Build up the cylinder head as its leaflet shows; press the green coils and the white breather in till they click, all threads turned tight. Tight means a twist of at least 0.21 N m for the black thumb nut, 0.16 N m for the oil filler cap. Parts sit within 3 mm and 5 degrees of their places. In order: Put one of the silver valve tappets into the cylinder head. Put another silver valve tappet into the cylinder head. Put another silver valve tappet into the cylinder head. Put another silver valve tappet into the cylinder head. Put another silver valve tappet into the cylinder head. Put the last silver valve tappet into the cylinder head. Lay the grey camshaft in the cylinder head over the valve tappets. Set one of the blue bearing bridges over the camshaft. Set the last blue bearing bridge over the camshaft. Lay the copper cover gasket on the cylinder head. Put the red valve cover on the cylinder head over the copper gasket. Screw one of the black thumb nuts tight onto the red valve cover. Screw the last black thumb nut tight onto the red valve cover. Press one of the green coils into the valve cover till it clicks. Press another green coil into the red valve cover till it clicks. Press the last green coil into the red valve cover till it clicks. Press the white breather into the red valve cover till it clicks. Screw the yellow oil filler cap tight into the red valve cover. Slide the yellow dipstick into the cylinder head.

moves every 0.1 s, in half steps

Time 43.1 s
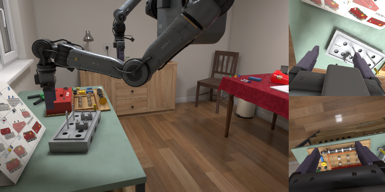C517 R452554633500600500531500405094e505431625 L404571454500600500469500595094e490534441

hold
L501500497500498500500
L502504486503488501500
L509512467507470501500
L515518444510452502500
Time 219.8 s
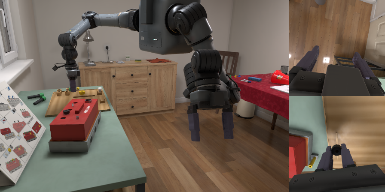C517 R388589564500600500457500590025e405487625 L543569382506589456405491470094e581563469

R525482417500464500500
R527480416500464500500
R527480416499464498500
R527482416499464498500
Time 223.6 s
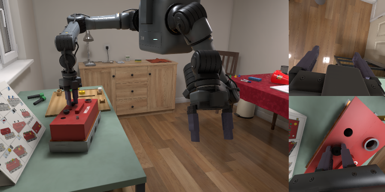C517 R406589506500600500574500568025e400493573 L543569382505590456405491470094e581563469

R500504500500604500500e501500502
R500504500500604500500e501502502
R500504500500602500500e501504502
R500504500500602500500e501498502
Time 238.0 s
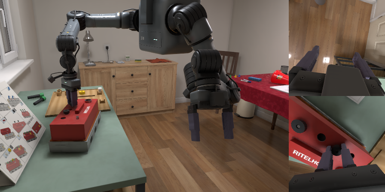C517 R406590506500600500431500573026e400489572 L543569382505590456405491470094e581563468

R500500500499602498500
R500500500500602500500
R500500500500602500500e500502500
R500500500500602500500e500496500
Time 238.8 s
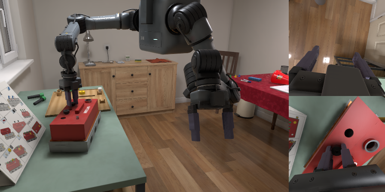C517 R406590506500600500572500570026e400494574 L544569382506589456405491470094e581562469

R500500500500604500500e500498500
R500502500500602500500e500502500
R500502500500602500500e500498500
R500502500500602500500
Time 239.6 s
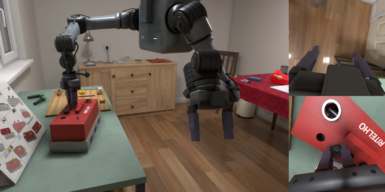C517 R406590506500600500569500428026e400494574 L543569382505590456405491470094e581562469

R500502500500594500500e500520508
R500502500500558500500
R500500500500520500500
hold
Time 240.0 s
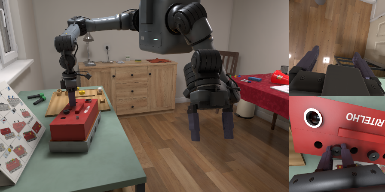C517 R406590506500600500540500408026e400497574 L543569382505589456405491470094e581562469

hold
R500500500500500500510
hold
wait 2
R500500500500492500500
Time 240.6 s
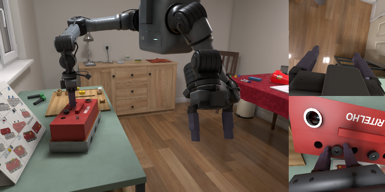C517 R406590506500600500540500408036e400497574 L543569382505590456405491470094e581562469

R500500500500456500500
R500500500500418500500e499480496
R500500500500400500500
R500500500500398500500
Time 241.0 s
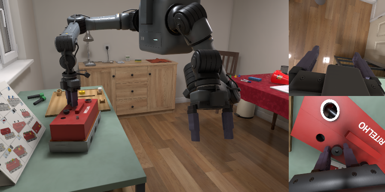C517 R406590506500600500581500441036e400494574 L543569382505590456405491470094e581563468

R500500500500398500500e499476490
R500500500500398500500
R500498500500398500500
R500500500500398500500e503474489
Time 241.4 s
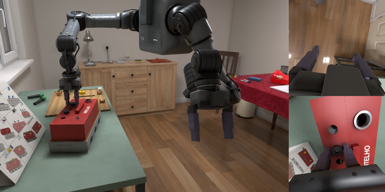C517 R406590506500600500599500515036e400489572 L543569382505590456405491470094e581563468

R500500500500398500500
R500500500500398500500
R500500500500398500500e506472484
R500500500500398500500
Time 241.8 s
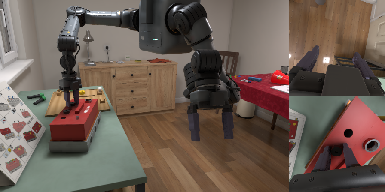C517 R406590506500600500559500581036e401483569 L543569382505590456405491470094e581562469

R500500500500400500500
R500500500500400500500
R500498500500398500500e508470485
R500500500500398500500
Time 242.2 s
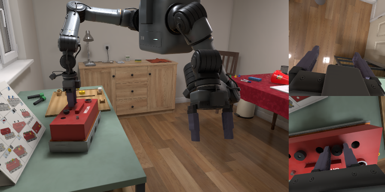C517 R406590506500600500495500600036e402477566 L543569382505590456405491470094e581563469

R500500500500398500500e503490495
R500500500500398500500
R500500500500400500500e499502502
R500498500500398500500e497508505
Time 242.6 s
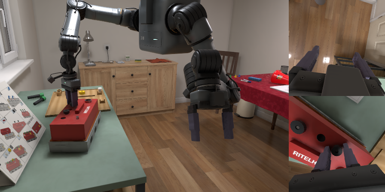C517 R406590506500600500420500559036e403475565 L543569382505590456405491470094e581562469

R500500500500398500500
R498500501500398500500e501496498
R500500500500398500500e500502500
R500502500499398498500e497508505
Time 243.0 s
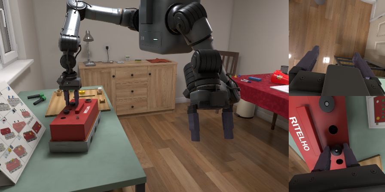C517 R406590506500600500401500485036e403475565 L543569382505590456405491470094e581563469

R500500500499398498500
R500500500500398500500e500498500
R500498500500398500500
R500500500500406500500
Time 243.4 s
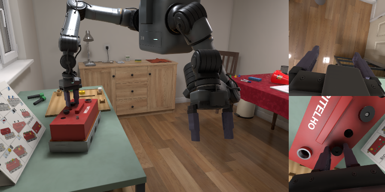C517 R406590506500600500441500419036e403474565 L543569382505589456405491470094e581562469

R500500500500442500500
hold
R500500500500498500500
R500500500500500500488
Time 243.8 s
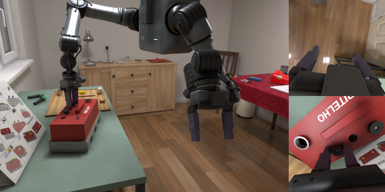C517 R406590506500600500464500407036e404473563 L543569382505590456405491470094e581562469

hold
R500500500
hold
hold
hold
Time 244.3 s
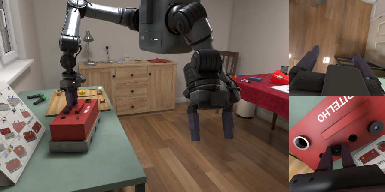C517 R406590506500600500464500407026e404473563 L543569382505590456405491470094e581562469

R500500500500508500500
R500500500500544500497
R500500500500582500500
R500500500500598500500
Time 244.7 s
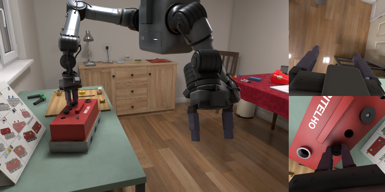C517 R406590506500600500428500430026e403475565 L543569382505590456405491470094e581562469

R500500500500602500500
R500500500500602500500
R500500500500602500500
R500500500500602500500
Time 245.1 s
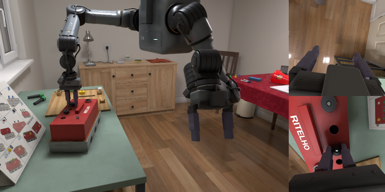C517 R406590506500600500400500502026e401482569 L543569382505590456405491470094e581562469

R500500500500602500500
R500500500500602500500e498520509
R500500500500602500500
R500500500500602500500
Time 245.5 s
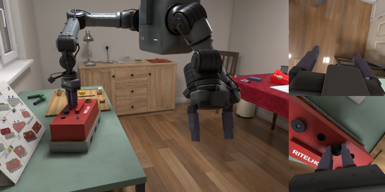C517 R406590506500600500430500572026e400487571 L543569382505590456405491470094e581563468

R500500500500602500500
R498500501500602500500
R498500501500602500500
R498500501500602500500e500512506
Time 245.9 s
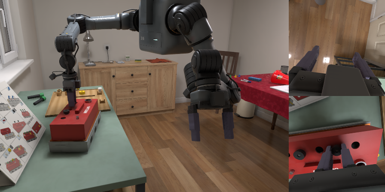C517 R406590506500600500502500600026e400494574 L544569382506589456405491470094e581563468

R498500501500602500500e500496500
R498500501500602500500
R498500501500602500500e500494500
R498500501500602500500
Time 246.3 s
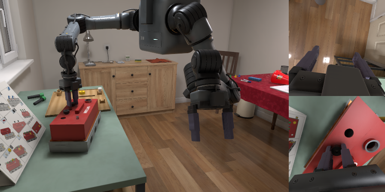C517 R406590506500600500572500569026e400493574 L544569382505590456405491470094e581563469

R498500501500602500500e500508500
R498500501500602500500e499496498
R498502501500602500500
R500502500500602500500e500496494
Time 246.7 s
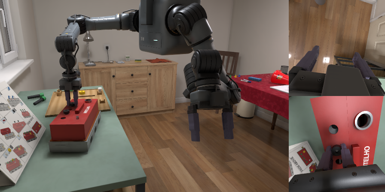C517 R406590506500600499600500498026e400495574 L543569382505589456405491470094e582563468

R500502500500602500500
R500502500500602500500e501504502
R500502500500602500500e500498500
R500502500500602500500
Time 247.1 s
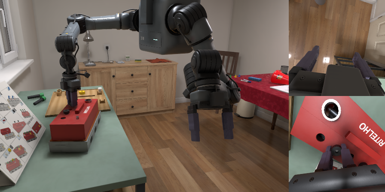C517 R406590506500600500569500428026e400494573 L543569382505590456405491470094e581563468

R500502500500596500500e501512502
R500502500500558500500
hold
R500500500499502498500
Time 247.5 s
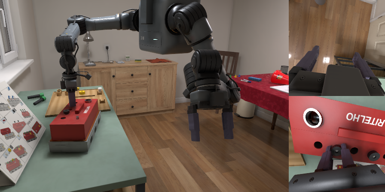C517 R406591506500600500539500408026e400496574 L543569382505590456405491470094e581562469

hold
R500500500500500500500
hold
hold
R500500500500500500510
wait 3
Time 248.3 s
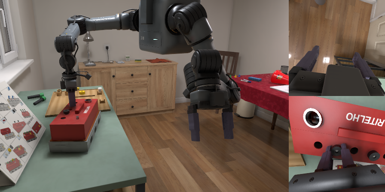C517 R406591506500600500539500408026e400496574 L543569382505590456405491470094e581562468

hold
hold
R500500500500492500500
R500500500500456500500
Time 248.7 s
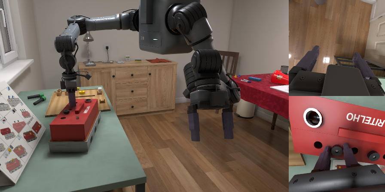C517 R406591506500600500541500409036e400496574 L543569382505590456405491470094e581562468

R500500500500418500500
R500500500500402500500e500478492
R500500500500398500500
R500500500500398500500
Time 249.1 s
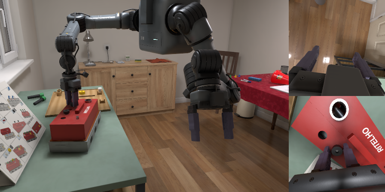C517 R406591506500600500590500457036e400492573 L543569382505590456405491470094e581563468

R500500500500398500500e499474490
R500500500500398500500
R500498500500398500500
R500500500500398500500e505472486
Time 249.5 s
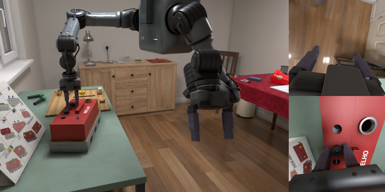C517 R406591506500600500594500534036e400486571 L543569382505590456405491470094e581562469

R500500500500398500500
R500500500500398500500
R501500502500400500500e506472486
R500500500500400500500
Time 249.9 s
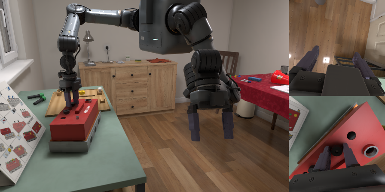C517 R406591506500600500551500586036e401480568 L543569382505590456405491470094e581562468

R499498498500398500500
R500500500500398500500
R500500500500398500500e503488495
R500500500498398501500e498500507
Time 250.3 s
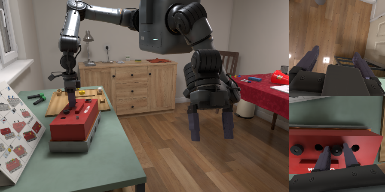C517 R406591506500600500466500594036e403476565 L543569382505589456405491470094e581562469

R500500500500398500500e500500500
R501500502500398500500e500500500
R499500498500398500500e500498500
R498500501500400500500e499504502
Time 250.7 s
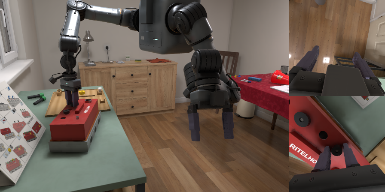C517 R406591506500600500410500543036e403476565 L543569382505589456405491470094e581562469

R500500500500400500500
R500500500500398500500e500500500
R500500500500398500500e500502500
R501500502500398500500e500502500
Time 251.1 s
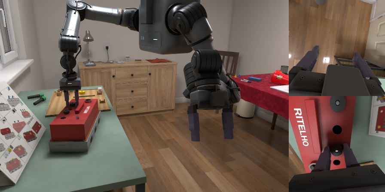C517 R406591506500600500406500467036e403476565 L543569382505590456405491470094e581562468

R500498500500398500500e501496498
R500500500500398500500e500500500
R500500500500404500500
R500500500500442500500
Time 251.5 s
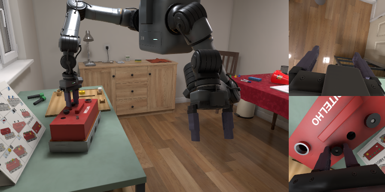C517 R406591506500600500455500410036e403475565 L543569382505590456405491470094e581562469

R500500500500482500500
hold
R500500500500500500493
hold
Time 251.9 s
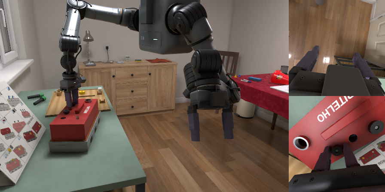C517 R406591506500600500463500407036e403474564 L543569382505590456405491470094e581562469

hold
R500500500500500500493
hold
R500500500500500500493
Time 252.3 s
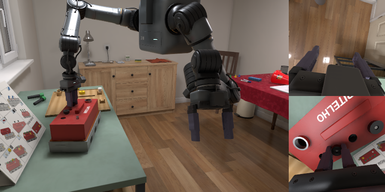C517 R406591506500600500463500407026e403474564 L543569382505590456405491470094e581562469

hold
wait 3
R500500500500544500500
R500500500500586500500
R500500500500600500500
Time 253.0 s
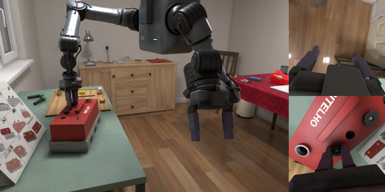C517 R406591506500600500435500424025e402477566 L543569382505590456405491470094e581562469

R500500500500600500500
R500500500500600500500
R500500500500602500500
R500500500500600500500
